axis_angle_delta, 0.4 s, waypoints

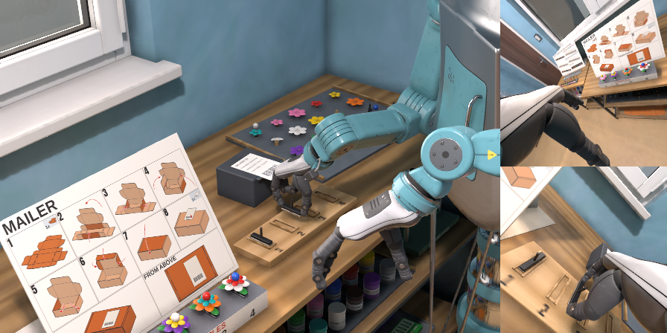R 413 -179 58, -1 -1 -100, 67 -74 0, 31, tips 15 14 124, 15 77 125, 6 44 66. L 409 388 293, 0 1 -100, -99 12 0, 96, tips 15 12 123, 21 -106 124, 4 -106 125. Base. Camera 654 1257 971, -9 -87 -49, -99 13 -4

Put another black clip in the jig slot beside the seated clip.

right position: 0.7 0.6 -0.6; rotation: 0.71 -0.55 0.44 0.6; gripper: 1.7; thumb: 0.0 0.6 -0.1; index: 0.0 -0.6 -0.1; middle: 0.0 0.0 0.0
left position: 0.0 0.0 0.0
base: 0.0 0.0 0.0
